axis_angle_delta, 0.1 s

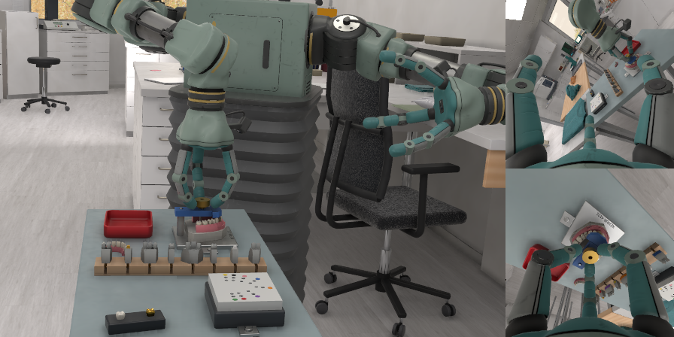R 543 38 73, 0 0 -100, 88 47 0, 28, tips 0 -22 147, 19 11 146, -19 11 147. L 534 320 242, 31 -95 -8, -88 -25 -40, 142, tips 0 82 147, 71 -41 147, -71 -41 147. Base. Camera 1608 321 381, -96 -18 -22, -20 98 6

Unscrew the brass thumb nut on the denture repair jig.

right position: 0.0 0.0 0.0; rotation: -0.08 0.03 -1.00 0.7; gripper: 3.3; thumb: 0.0 -0.2 0.0; index: 0.2 0.1 0.0; middle: -0.2 0.1 0.0
left position: 0.0 0.0 0.0; rotation: 0.67 -0.73 0.17 0.1
base: 0.0 0.0 0.0
